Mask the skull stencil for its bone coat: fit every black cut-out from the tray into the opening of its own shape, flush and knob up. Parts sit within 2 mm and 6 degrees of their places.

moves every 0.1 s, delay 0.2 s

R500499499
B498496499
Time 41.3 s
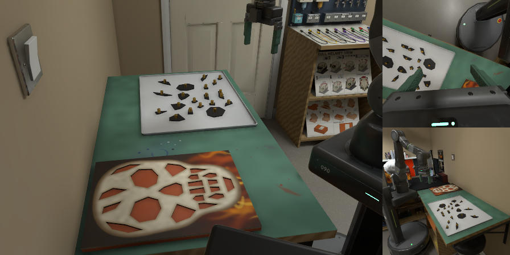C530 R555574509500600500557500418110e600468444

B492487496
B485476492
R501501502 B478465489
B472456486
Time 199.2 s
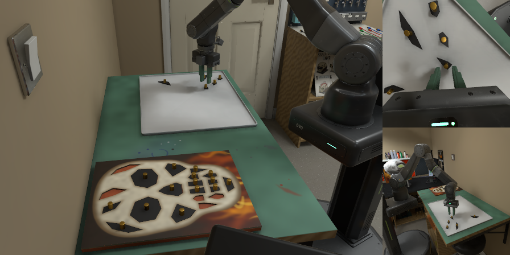C530 R514632575501600500578499437026e553504526

R500509500500500501474
R501506500
R501503500
hold
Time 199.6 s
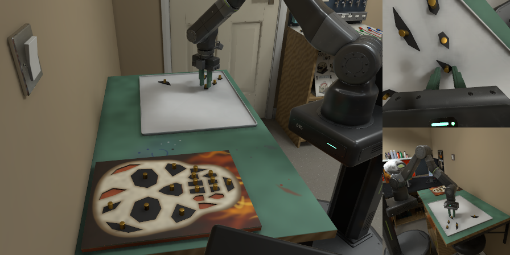C530 R514636576500600499578500437026e551507528

hold
hold
R501493499
R501486498
R500482493500501500500
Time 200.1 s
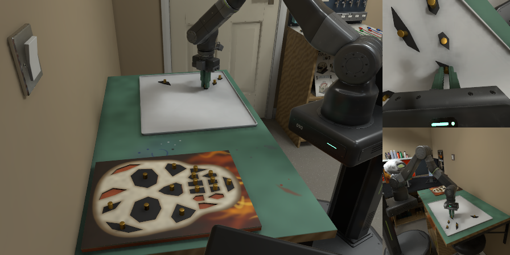C530 R514636576500600499578500437011e551506528

R500481486500503499500
R500481475500506499500
R499482463500509500500
R498486450500513500500
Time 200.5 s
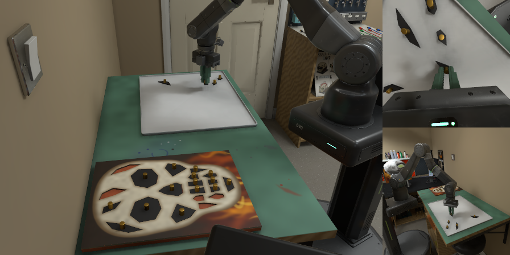C530 R514629572500600500576499435011e554500522

R497491440500515500500
R497496435500516500500
R497498433499516500500
R498499432499516500500
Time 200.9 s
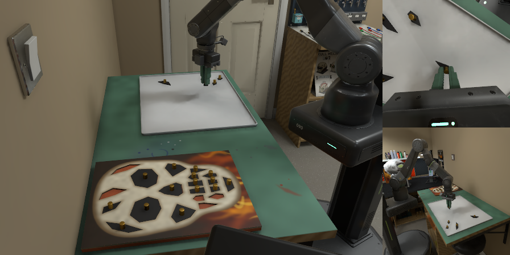C530 R513624549500600500561500421011e555492507

R498499432499516500500
R497499433500517500500
R497500433500517500500
R497500433499516501500
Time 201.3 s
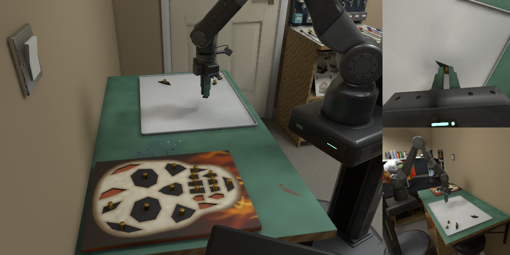C530 R512623519501600500540500408011e555487490

R498500433499516501500
R497499433499517500500
R497499432499517500500
R497499432499517500500
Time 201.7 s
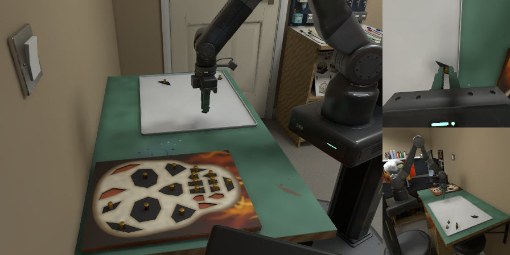C530 R511624490500600501516501401011e556485473

R497499432499516500500
R497499433499516500500
R497500433499517500500
R496500432499517500500
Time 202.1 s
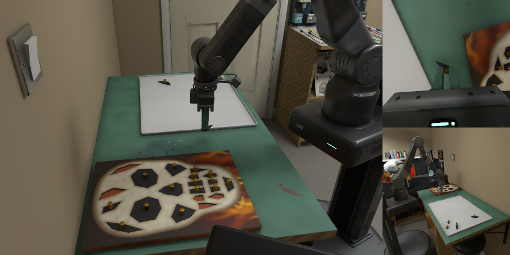C530 R510623461500600501491501400011e559486456

R497500432499516500500
R497502433499516500500
R497504434499517500500
R496507436499516500500
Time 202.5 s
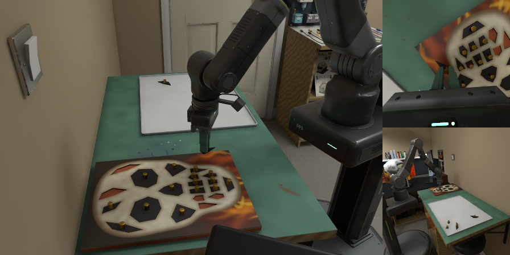C530 R509624431500600500466500406011e561490440

R496508441500514500500
R497508452500512500500
R498508465499509501500
R499505479499505501500
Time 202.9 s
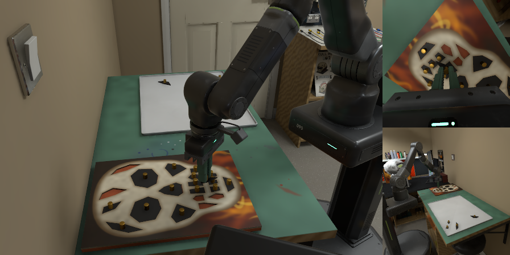C530 R507627405500600501446501416011e561497426

R500503490499503500500
R500501497
hold
hold
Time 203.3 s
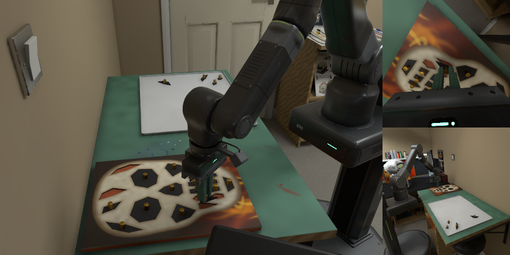C530 R507629396500600500439500421011e561500423

hold
hold
hold
R500499502
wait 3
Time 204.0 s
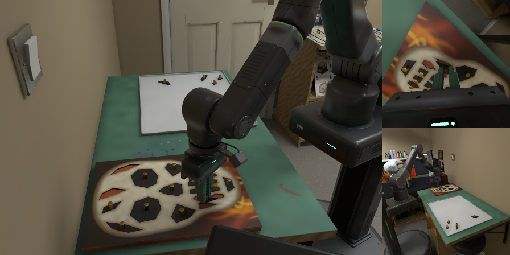C530 R507629397500600500439500421011e561500423

R501504501
R501508501
R501510500
R501509500
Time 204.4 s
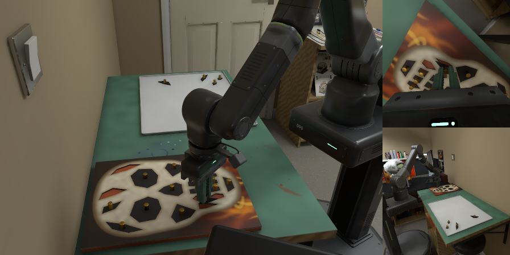C530 R507631397500600500439500421011e560501423

R501506501
R500504501
hold
hold
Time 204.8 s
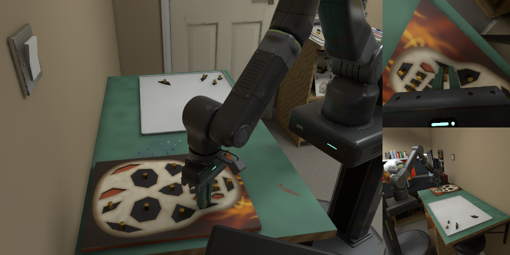C530 R507634397500600500439500421011e559503421

hold
hold
R501500501500499500510
R501500501500499500507
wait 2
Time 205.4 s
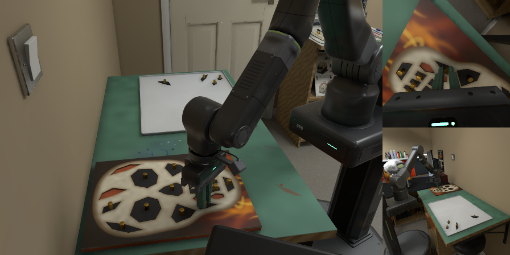C530 R507634397500600500440500420011e559503421

hold
hold
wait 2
R500494500
R501489501
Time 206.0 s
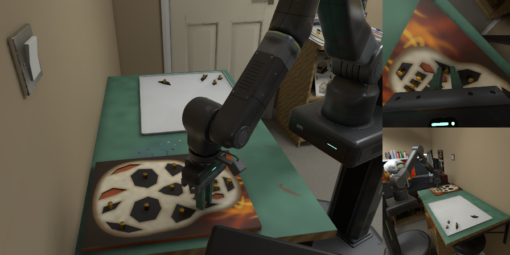C530 R507635397500600500440500420018e559503421

R501486506
R502485513500499500509
R503486525500497500500
R504487536500495500500
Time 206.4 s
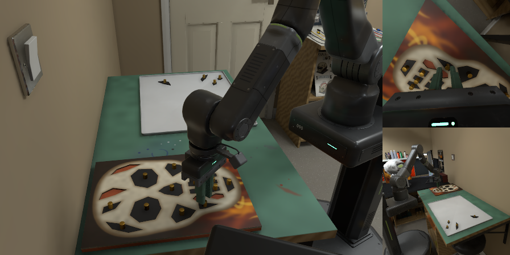C530 R507629399500600500440500420018e561499424

R505490549500493500500
R506493558500492500500
R507496563500491500500
R507498565500491500500
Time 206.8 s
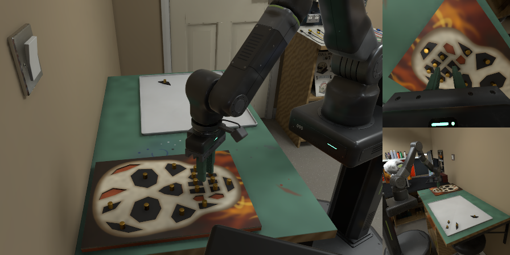C530 R509625419500600499448500414027e561492436

R507499565501491500500
R507499565501491500500
R507499565501491500500
R507500565501491500500
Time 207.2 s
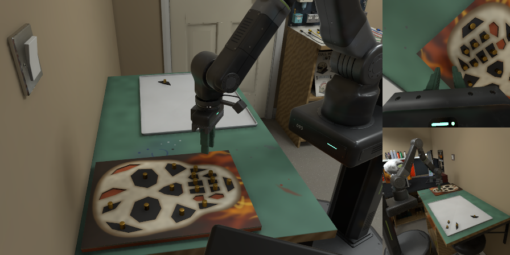C530 R512625451500600499462499407027e560487451

R507500565501491500500
R507499565500491500500
R507499565500491500500
R507500565501491501500
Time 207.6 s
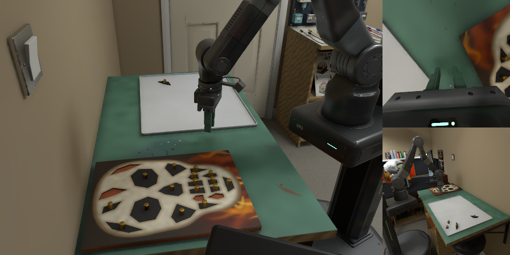C530 R514625476500600499474499403027e558485467

R507500565501491500500
R507499565501491500500
R507500565501491500500
R507500565501491500500
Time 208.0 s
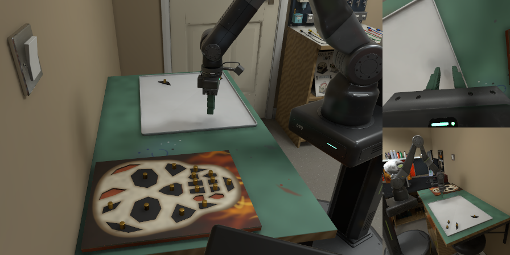C530 R517625504500600499487499401027e557485484

R507499565501491500500
R507499565501491500500
R507500564501491500500
R506500565501491500500
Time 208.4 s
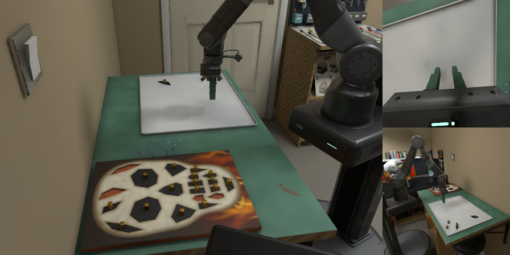C530 R519625533500600499501499400027e557488501

R506502565501491500500
R506505565501491500500
R506507563501491500500
R506508560501492500500
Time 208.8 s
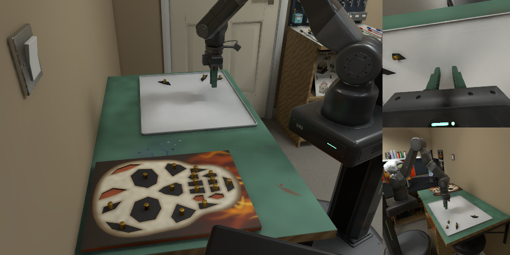C530 R522626561500600499515499401027e558494518

R506508551501493500500
R505508541501494500500
R503506528501496500500
R501503516501498500500
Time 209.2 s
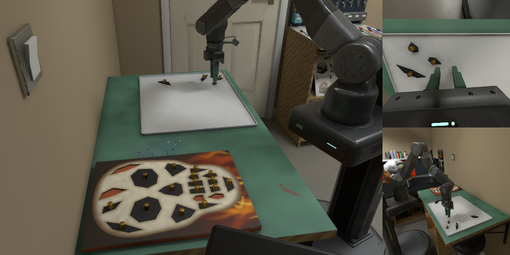C530 R524630584500600499526499403027e558503532

R501500507
hold
hold
hold
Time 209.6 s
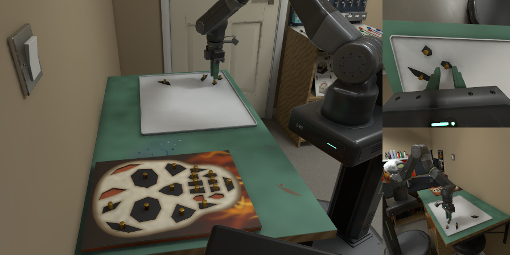C530 R524631589500600500528500404027e558505534

R500500499
hold
R500500497
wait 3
R500505500
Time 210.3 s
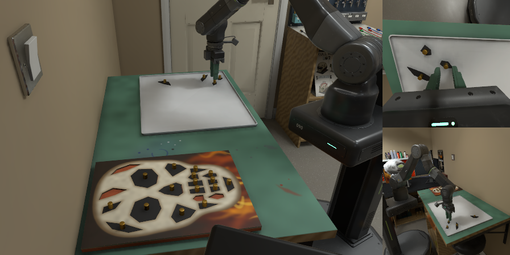C530 R524631588500600500528500404027e558505534

R500510500
R501512500
R501510499500500500473
R500506499
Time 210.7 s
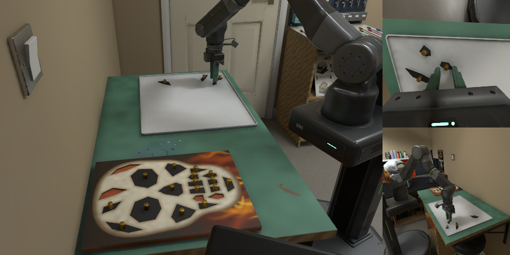C530 R524635588500600500528500404027e557507535

R500502499
hold
hold
hold
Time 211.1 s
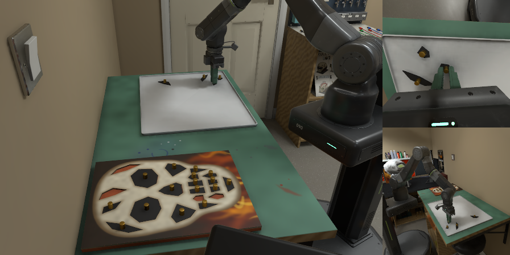C530 R524636588500600500528500404011e556508536

hold
hold
hold
R501499500
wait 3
R500493499
R500486498
R500482494500501500500
R500481487500502500500
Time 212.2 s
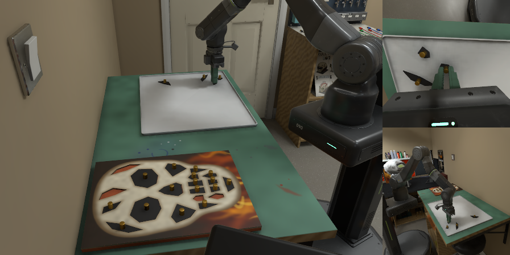C530 R524635588500600500528500404011e557506535

R500481476500504500500
R499482465500506500500
R497486452500508500500
R496491443500510500500
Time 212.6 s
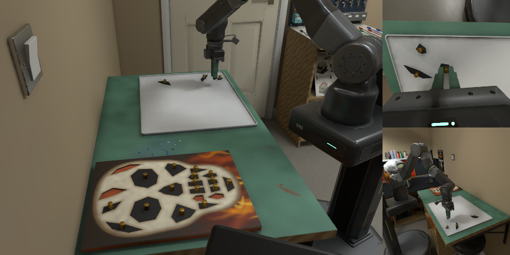C530 R524627581500600500523500403011e560498527

R497495438500511500500
R497498437499511500500
R497499437499511500500
R497499436499512500500
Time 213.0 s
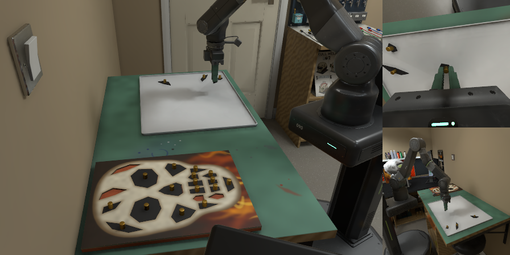C530 R523623556500600501508501400011e560490512

R497499436499512500500
R496500436500511501500
R497500436500511500500
R497499436499511500500
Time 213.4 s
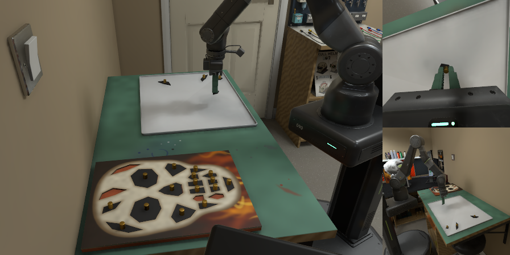C530 R521623528500600500490500400011e559485495

R497499437499511500500
R497500437499511500500
R496500436499512501500
R496499436499512501500
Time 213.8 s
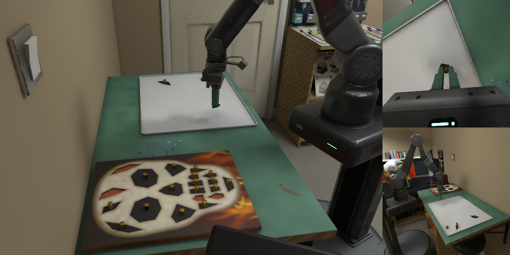C530 R520623500500600501474501404011e560483479

R496499436499511500500
R497500436499511500500
R497500436499511500500
R496499436499511500500
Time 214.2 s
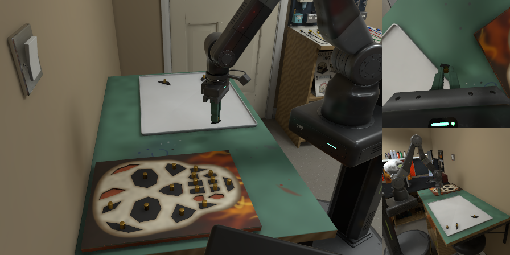C530 R519623473500600500457500410011e561483462

R496500436499511500500
R496500436499512500500
R496502436499512500500
R496504437499511500500
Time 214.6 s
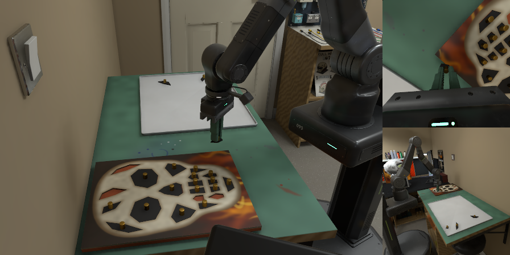C530 R517624445500600500442500418011e564485447

R496507440499510500500
R496508445499510500500
R497508455500508500500
R497507466500506500500
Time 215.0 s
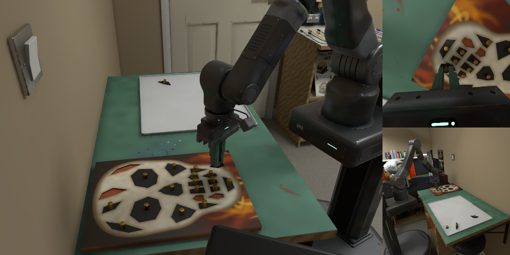C530 R516626418500600500430500429011e565491433

R498506480499504500500
R499503490
hold
hold
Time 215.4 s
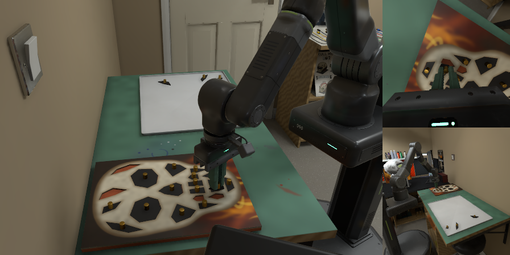C530 R515629405500600500424500435011e564495427

hold
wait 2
R500500501
R500500502
hold
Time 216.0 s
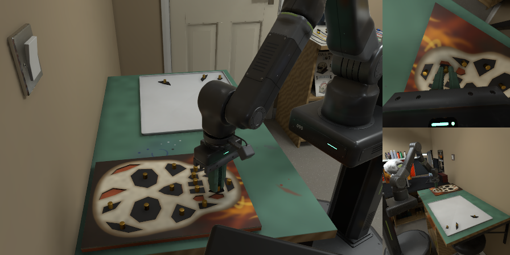C530 R515629405500600500424500435011e564495427

hold
hold
R501503500
R501507500
R501510500
